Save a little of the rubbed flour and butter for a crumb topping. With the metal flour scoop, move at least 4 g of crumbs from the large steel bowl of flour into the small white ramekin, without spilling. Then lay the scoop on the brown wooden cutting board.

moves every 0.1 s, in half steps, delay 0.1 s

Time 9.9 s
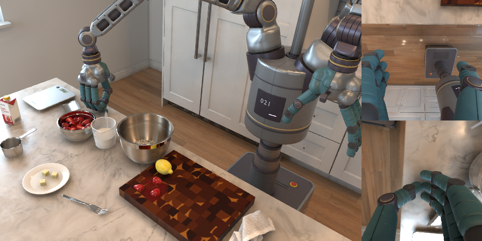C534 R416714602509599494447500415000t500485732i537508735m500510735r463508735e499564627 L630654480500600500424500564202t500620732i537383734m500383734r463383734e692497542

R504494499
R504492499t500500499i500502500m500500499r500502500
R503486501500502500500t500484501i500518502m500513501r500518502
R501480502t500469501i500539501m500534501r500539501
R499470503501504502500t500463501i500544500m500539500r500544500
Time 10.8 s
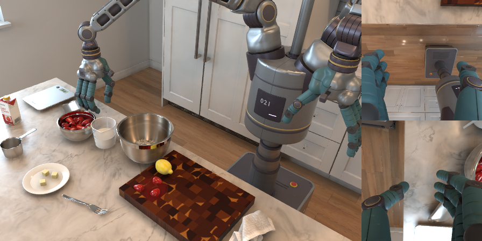C534 R415707602507600494443499418078t500445733i537555735m500551735r463555735e501559628 L630654480500600500424500564202t500620732i537383734m500383734r463383734e692497542

R469466503501516504500
R464472501500518504500m500501500
R458476501500518504500
R457480499500518504500
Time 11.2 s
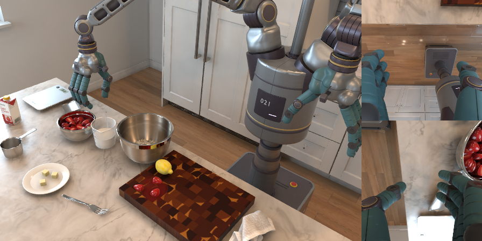C534 R408701603504600494435498424091t500439732i537559735m500558735r463559735e501559627 L630654480500600500424500564202t500620732i537383734m500383734r463383734e692497542

R456482497502518506500
R457488494502516506500
R459492492500516506500
R460498491500516506500
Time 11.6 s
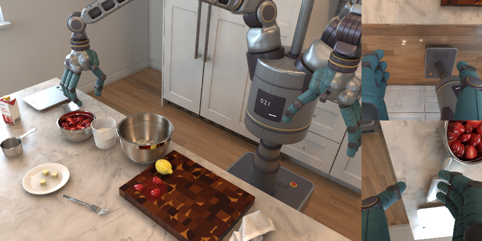C534 R398698602501600495426497433092t500439732i537559735m500559735r463559735e499565626 L630654480500600500424500564202t500620732i537383734m500383734r463383734e692497542

R460498489501516508500
R459500487500514506500
R460500489500514506500
R463500492500514506500
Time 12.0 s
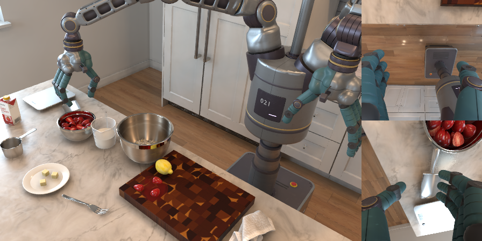C534 R389698600497600496419495442092t500439732i537559735m500559735r463559735e496575624 L630654480500600500424500564202t500620732i537383734m500383734r463383734e692497542

R469498492500512506500
R478496493500508504500
R486498497500506504500
hold
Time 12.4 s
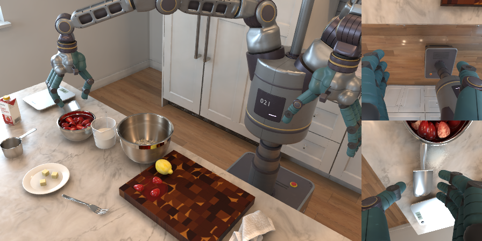C534 R382699598495600497414494449092t500439732i537559735m500559735r463559735e494586624 L630654480500600500424500564202t500620732i537383734m500383734r463383734e692497542

R502496499
hold
hold
hold
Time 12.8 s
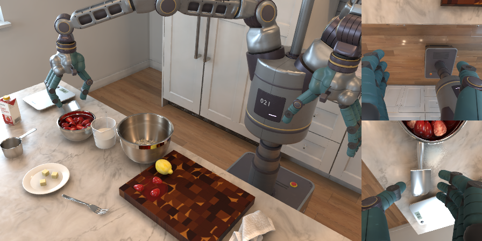C534 R381699598493600496413492451092t500439732i537559735m500559735r463559735e494586624 L630654480500600500423500564202t500620732i537383734m500383734r463383734e692497542

R503502501
R503510501
R503522503
R503530501498500501500
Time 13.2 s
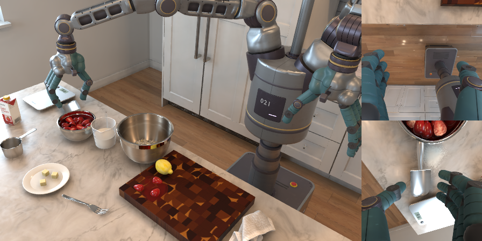C534 R381700598493600496413493451092t500439732i537559735m500559735r463559735e494587624 L630654480500600500424500564202t500620732i537383734m500383734r463383734e692497542

R501530502
R503528501499502503500
R503524501
R504520500
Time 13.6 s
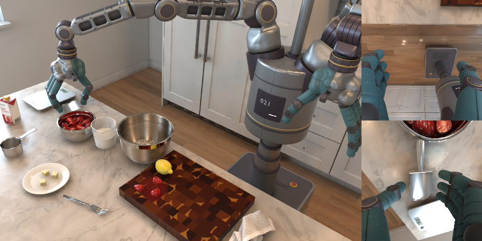C534 R380708598493600496413492451092t500439732i537559735m500559735r463559735e493592624 L630654480500600500424500564202t500620732i537383734m500383734r463383734e692497542

R503516501
R504516500t500503500i500497500m500497500r500497500
R504512500t500505500i500495500m500495500r500495500
R504508500i500495500m500495500r500495500
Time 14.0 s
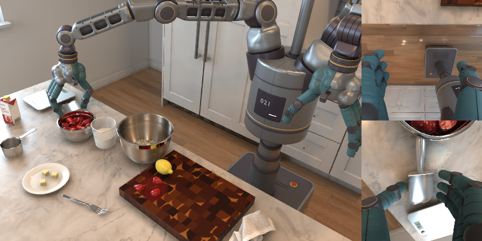C534 R380712598493600496413492451091t500439732i537558735m500558735r463558735e493595624 L630654480500600500424500564202t500620732i537383734m500383734r463383734e692497542

Rt500501500i500499500m500499500r500499500
Rt500504499i500498499m500498499r500498499
R504496500t500507499i500496499m500497499r500496499
Rt500507499m500496500
